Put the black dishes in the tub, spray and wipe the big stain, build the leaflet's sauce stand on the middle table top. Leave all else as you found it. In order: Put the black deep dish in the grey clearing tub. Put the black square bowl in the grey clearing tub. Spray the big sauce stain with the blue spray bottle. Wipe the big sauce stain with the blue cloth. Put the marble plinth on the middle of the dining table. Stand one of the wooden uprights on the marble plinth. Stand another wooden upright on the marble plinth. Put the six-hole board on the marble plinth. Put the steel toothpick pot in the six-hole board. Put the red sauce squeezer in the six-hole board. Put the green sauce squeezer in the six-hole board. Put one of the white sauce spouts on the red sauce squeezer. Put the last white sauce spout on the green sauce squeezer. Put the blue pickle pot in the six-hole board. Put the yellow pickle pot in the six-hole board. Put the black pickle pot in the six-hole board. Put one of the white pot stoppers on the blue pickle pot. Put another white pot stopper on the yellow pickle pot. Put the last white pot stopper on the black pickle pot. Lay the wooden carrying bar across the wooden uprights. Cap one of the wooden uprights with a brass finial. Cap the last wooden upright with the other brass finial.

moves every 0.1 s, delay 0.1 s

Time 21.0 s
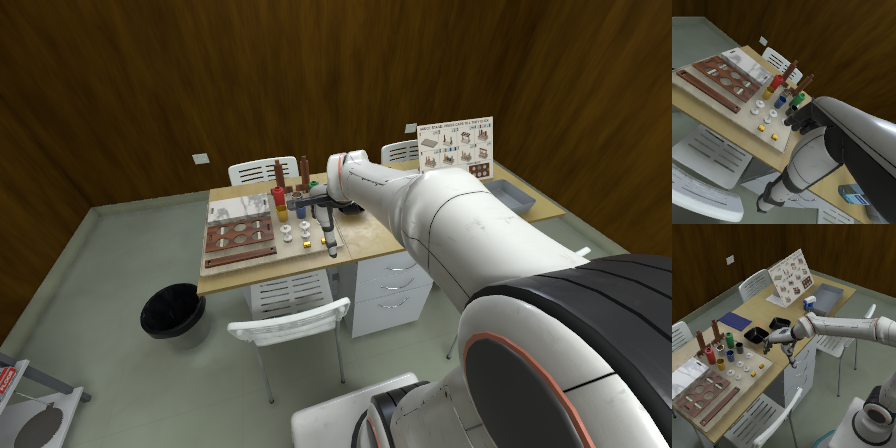C542 R498631388500600501470499595137t521485675i530648677m506649678r482650673l460647646e538535263 E483542

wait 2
Ri501500500m501500500r500485502l500497502
Ri503500500m502500500r501441491l502469509
Rm503500500r502416458l509424494
Ri503501500r503429424l511414454
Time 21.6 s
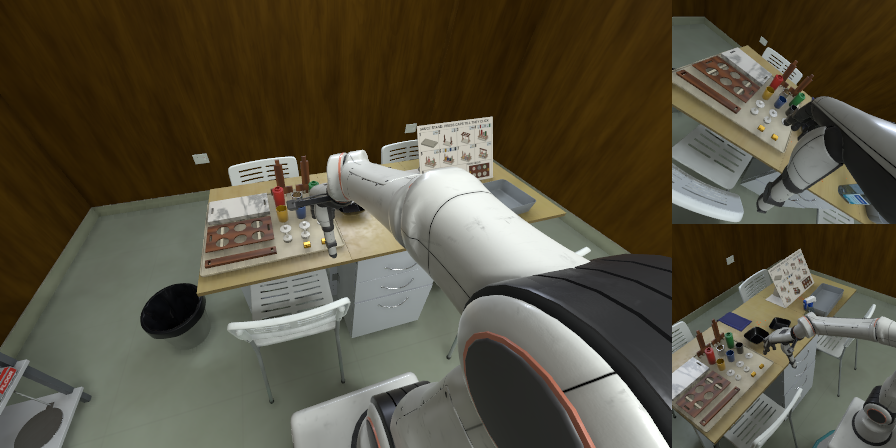C542 R498631388500600501470499595137t521485675i532648677m507649678r483608670l461627654e538535263 E483542

Rr501467434l507445436
Rr501494465l501486451
Rl500502478
Rr501500497l501501492
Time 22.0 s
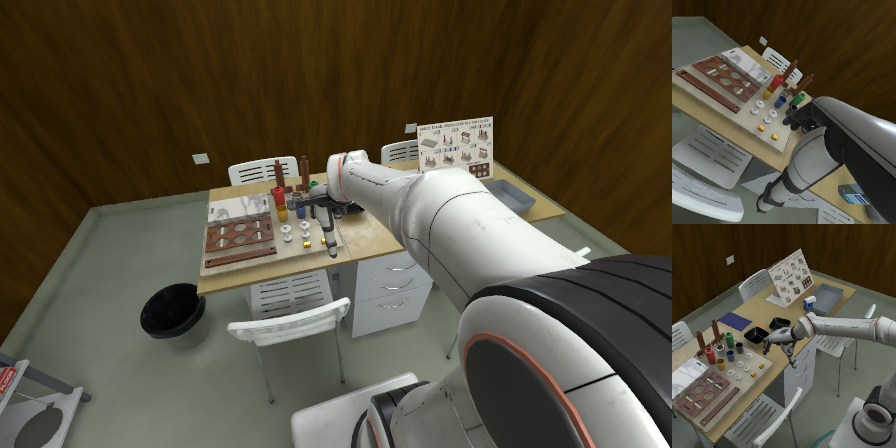C542 R498631388500600501470499595137t521484675i534648677m509649678r485556596l469555591e538535263 E483542

Rr501501498 B500498503
Ri500501500l501500498 B499494509
R501500500 B497487519
Rl500500499 B496481528
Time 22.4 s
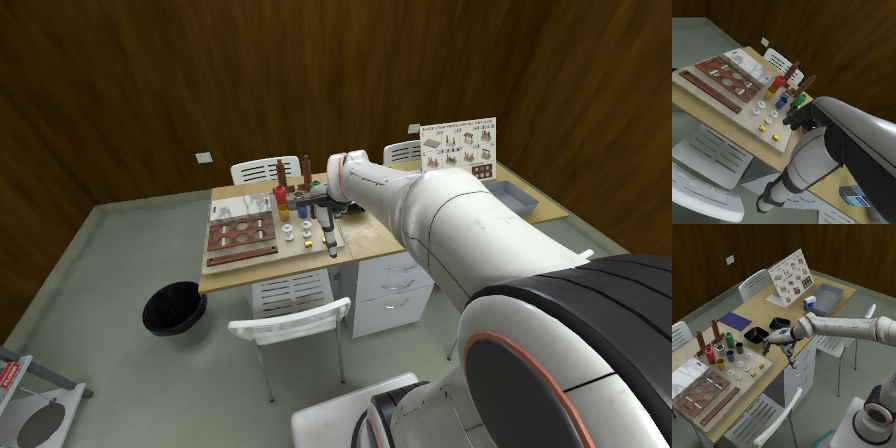C542 R498631388500600501470500595137t521484675i534648677m509649678r486557594l470555586e537535263 E483542

B496475537
B495469545
B494464553
B494460560
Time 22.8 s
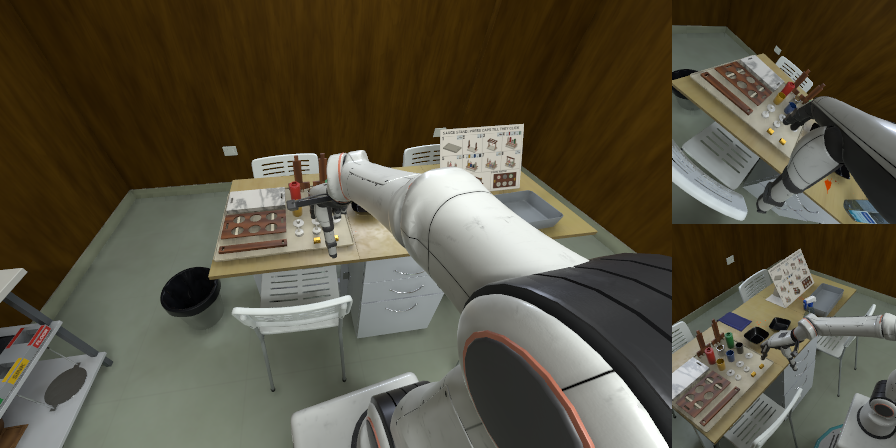C542 R498631388500600500470500595137t521484675i534649677m509649678r486557594l470555585e536535263 E483542

B494456566
B493452571
B493450574
B493448577
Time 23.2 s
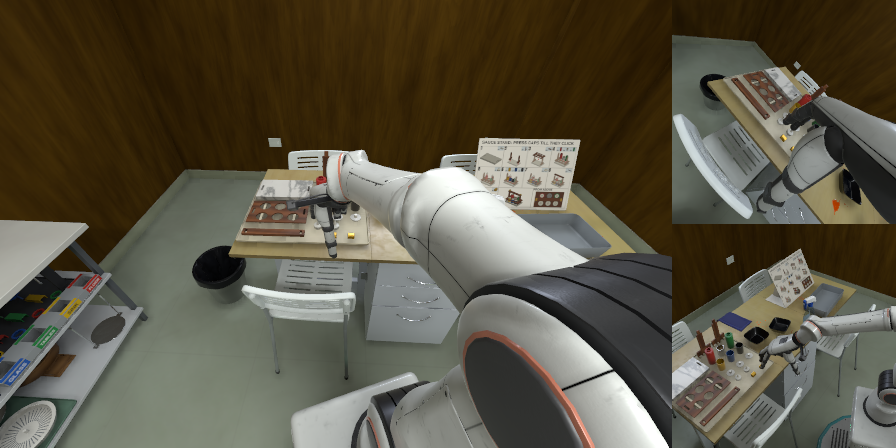C542 R498631388500600501470500595137t521484675i534649677m509649678r486557593l470555585e535535263 E483542

B493446580
R501499500 B493446580
B493447580
B493449577
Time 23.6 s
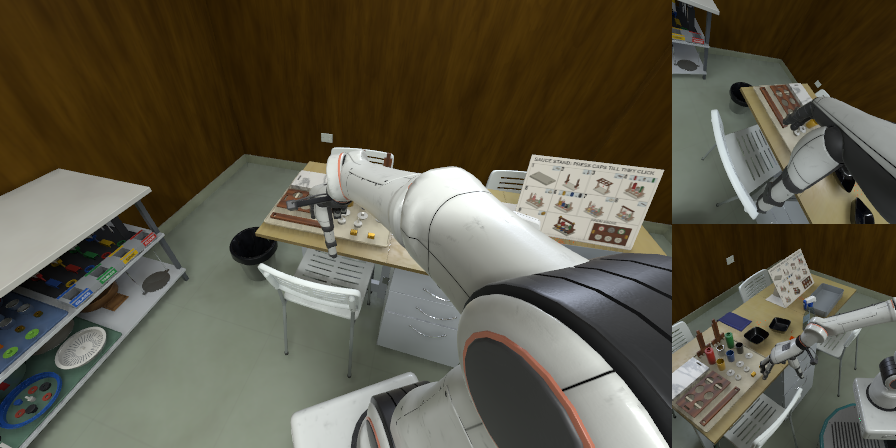C542 R498631388500600501470500595137t521484675i534649677m509649678r486557593l470555585e535535263 E483542

B493450575
B493452571
B494456564
B494461558
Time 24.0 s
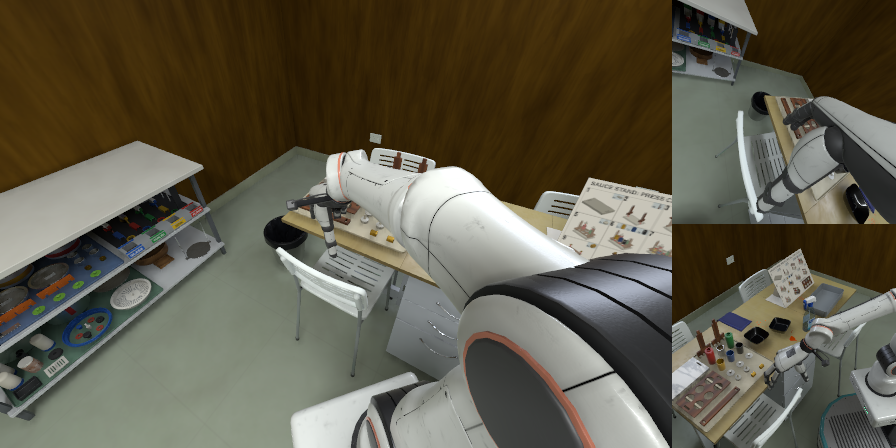C542 R498631388500600501470500595137t521484675i534649677m509649678r486557593l470555585e535535263 E483542

B495465553
B495470545
B496476536
B497482527
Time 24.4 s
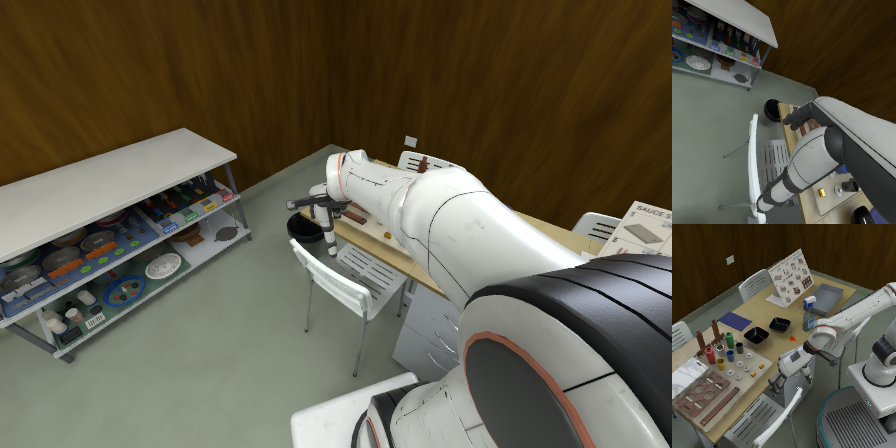C542 R498631388500600501470500595137t521484675i534649677m509649678r486557594l470555585e536535263 E483542

B498488518
B499494509
hold
hold
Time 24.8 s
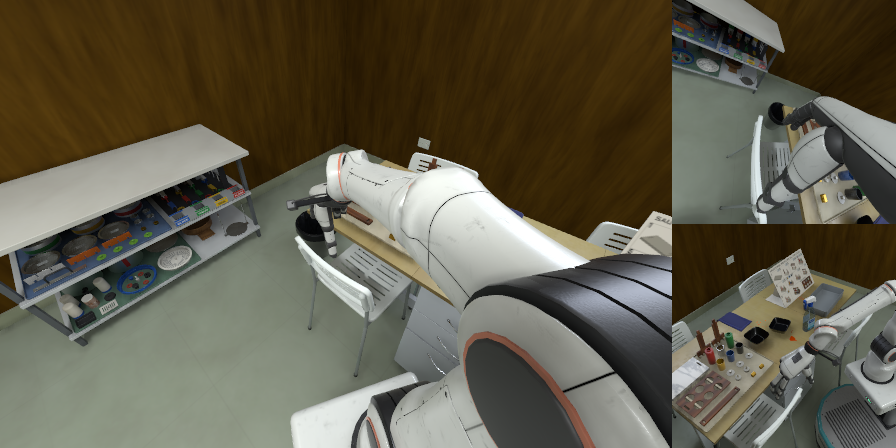C542 R498631388500600501470499595137t521484675i534649677m509649678r486557594l470555585e537535263 E483542

hold
hold
E496500
E478499
E448497
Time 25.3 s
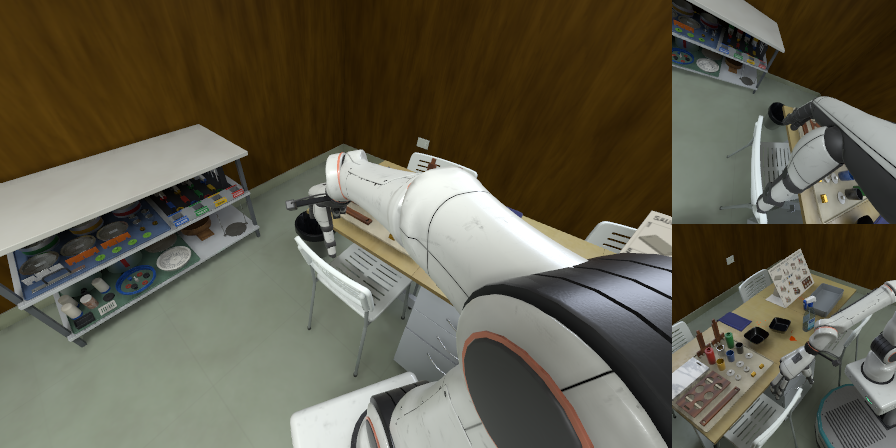C542 R496631388500600501469499595137t521484675i534649677m509649678r486557594l470555585e537535263 E482542

E414495
E386494
E372493
E372493
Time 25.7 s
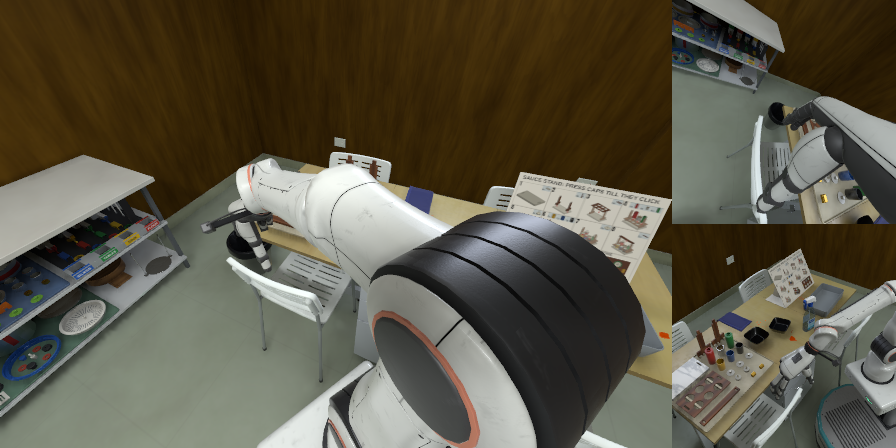C541 R440631373500600501436500577137t521484675i534649677m509649678r486557594l470555585e524535272 E461541

E387494
E416495
E451497
hold
